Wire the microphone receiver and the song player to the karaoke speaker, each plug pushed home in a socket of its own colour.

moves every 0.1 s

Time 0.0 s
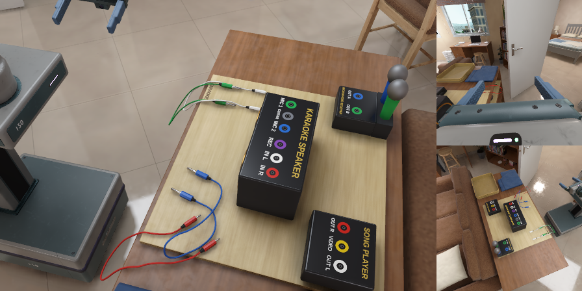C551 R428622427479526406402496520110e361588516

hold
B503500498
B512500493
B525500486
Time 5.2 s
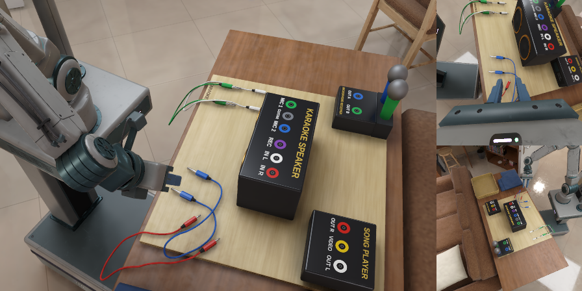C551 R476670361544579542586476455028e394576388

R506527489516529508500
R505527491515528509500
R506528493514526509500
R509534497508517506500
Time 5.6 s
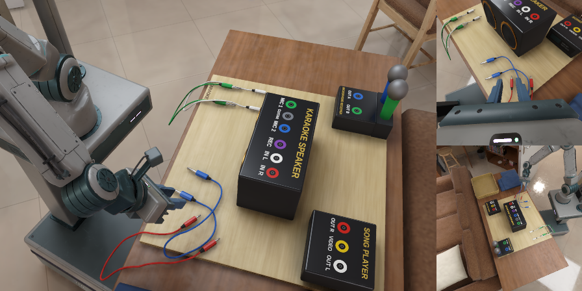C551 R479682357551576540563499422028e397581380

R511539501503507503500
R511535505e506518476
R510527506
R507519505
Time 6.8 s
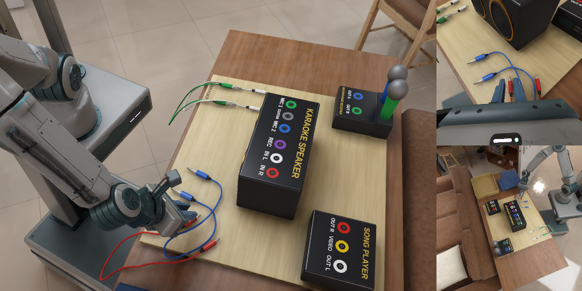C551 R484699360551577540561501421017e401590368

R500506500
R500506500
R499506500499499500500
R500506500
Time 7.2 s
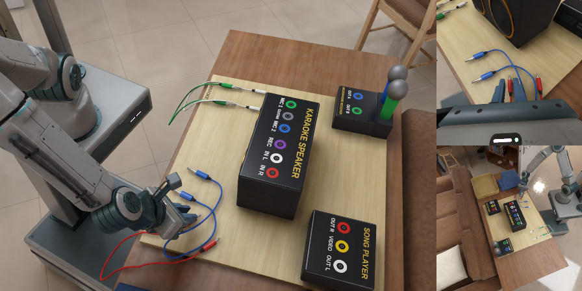C551 R484702360550577539562500421017e402592366

R500505500500499500500
R500505500
R500506500
R500506500500499500500
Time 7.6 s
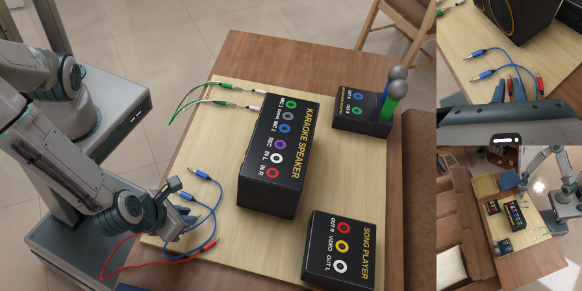C551 R484704360550577540562500422017e402593365

R499506500
R499506500
R500506500
R500506500500499500500
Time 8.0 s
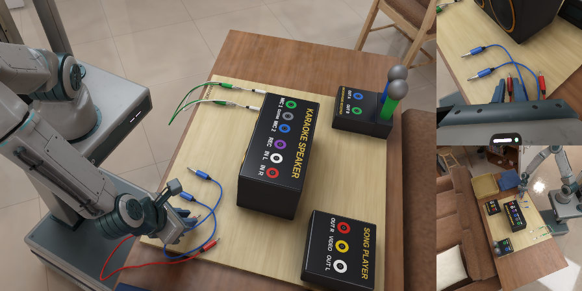C551 R484707360550577540563500422017e402595363

R500506500
R500505500
R500505500
R499506500
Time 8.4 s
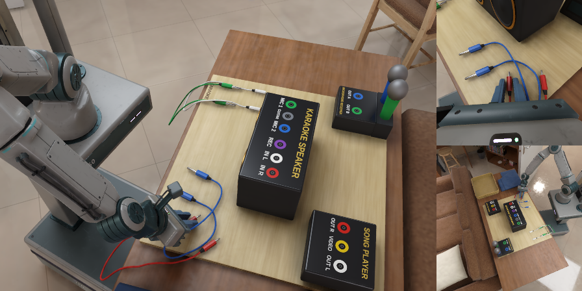C551 R484709360549577541564500423017e403597361

R499506500
R500500500
hold
hold
hold
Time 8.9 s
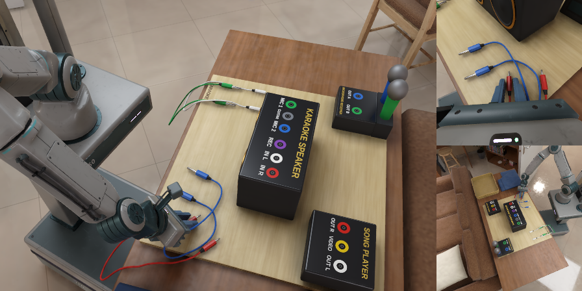C551 R484709360549577541564500423017e403597361

hold
hold
R500500500500500500483
hold
hold
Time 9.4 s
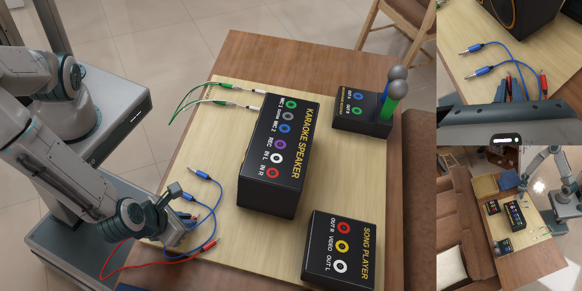C551 R484709360549577541564500423011e403597361

hold
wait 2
R501488500499499499500
R503475500498497498500
R509464500492491495500
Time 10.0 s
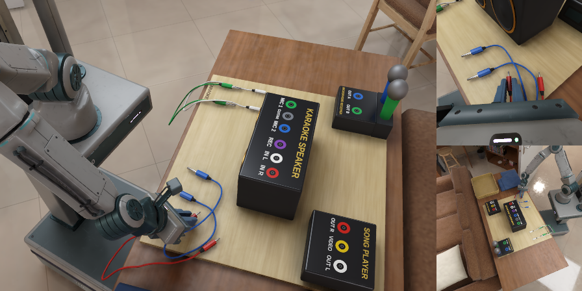C551 R484704360550577541565498424011e402594364

R516461498487485492500
R521464497483480490500
R524470497481478488500
R527475497481477487500
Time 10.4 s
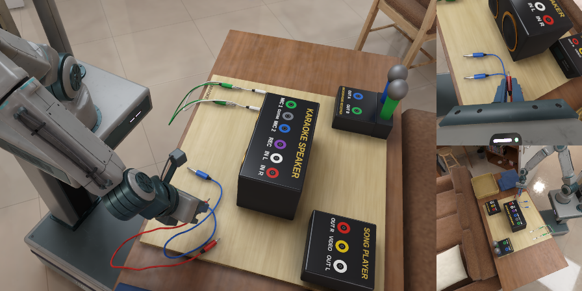C551 R492689359550579536580473447011e403587371

R528478496480476487500
R530481496480476487500e503504495
R532483496480477487500e505507492
R533485495480477487500
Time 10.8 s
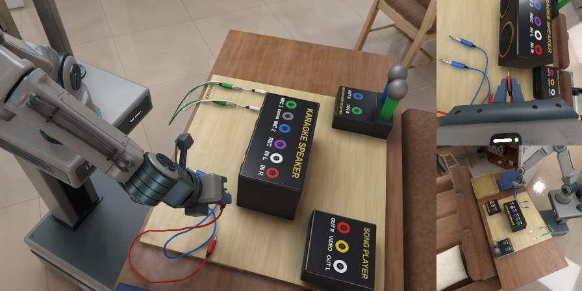C551 R505681357553579531584447489011e405589370

R533487496480477487500
R534488496480477487500
R535489496480477487500
R536491496480477488500
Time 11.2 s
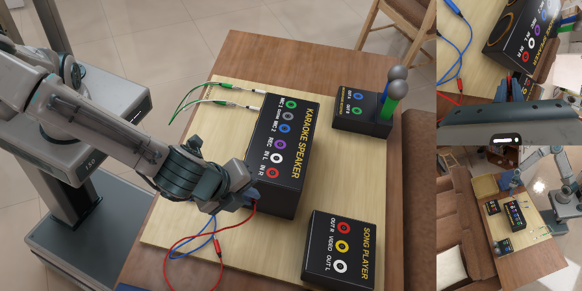C551 R519675355558577527569436534011e410593366

R536492496480477488500
R535493496480477487500
R535495496480477487500
R536497496480477487500
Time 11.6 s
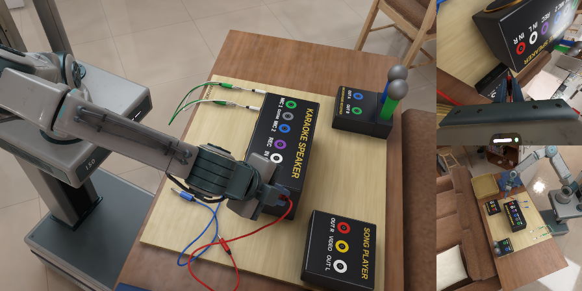C551 R534673353563574525540442571011e417601360

R536498497481477487500
R536499497480476487500
R536501497480476487500
R536504497480477487500
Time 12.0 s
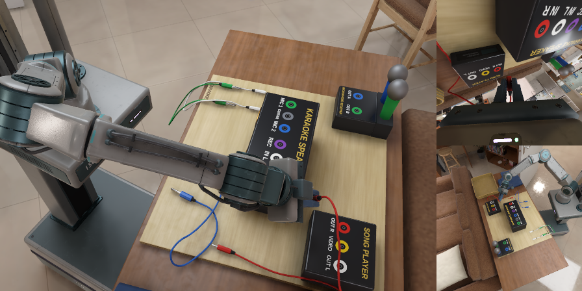C551 R550672352567569527501463593011e427613354

R535507497480478487500e525537490
R532513497481479488500
R529519497484481489500
R522522498488486492500
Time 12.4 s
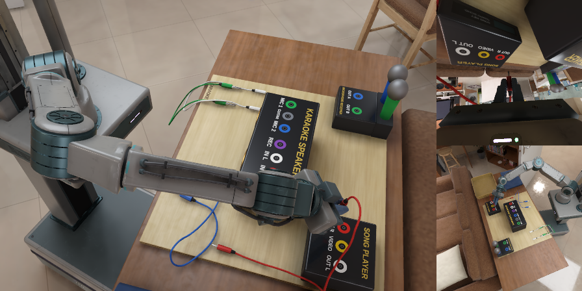C551 R564678351570565530468491594011e437629351

R514523499492491495500
R507519500496495497500
R503516500498498499500
hold
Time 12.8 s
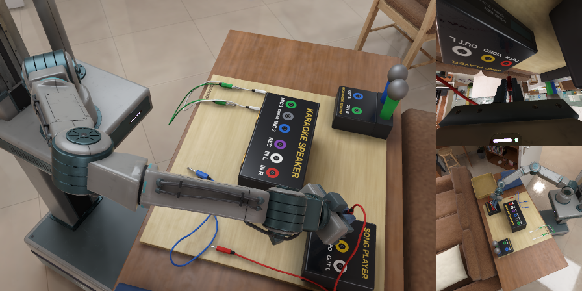C551 R568686350570564531459500591011e442637350

R499502500
hold
hold
R500500500
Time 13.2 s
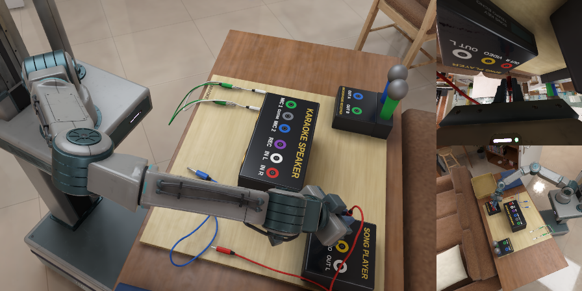C551 R568687350570564531459500591011e442637350

hold
R501504498
R501508496
R500509497
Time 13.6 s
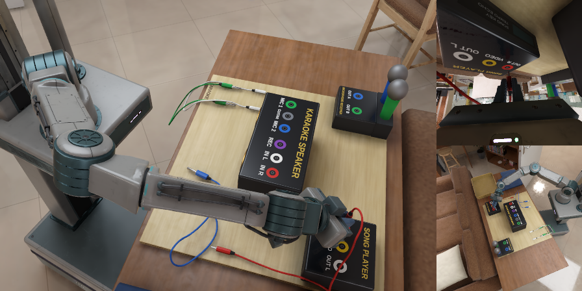C551 R568689349570564531459500591011e442638350

R500508499
R500507500
R500506500
R500504500
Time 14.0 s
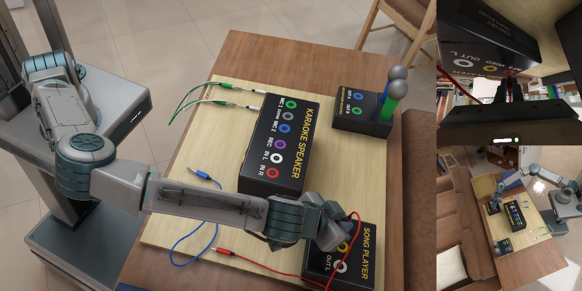C551 R568691349570564531459500591011e442640350

hold
hold
hold
hold
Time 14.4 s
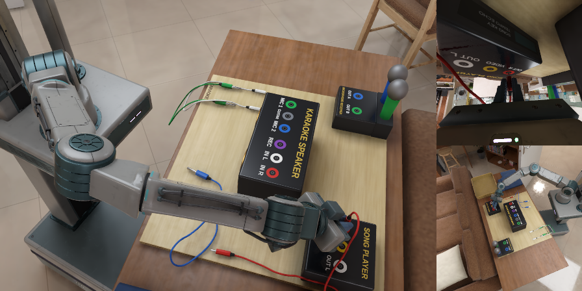C551 R568691349570564531459500591011e442640350

R500507500
R500511500
R500513500
R500514500
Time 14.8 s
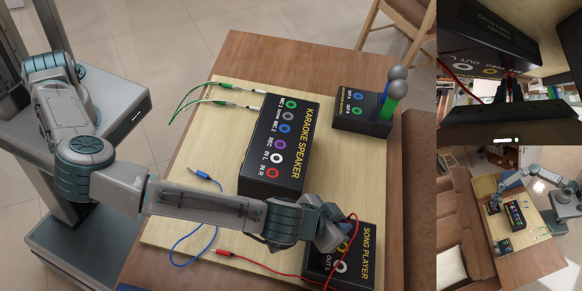C551 R568693349571563531459501591011e442641349

R501516500
R501516500
hold
hold
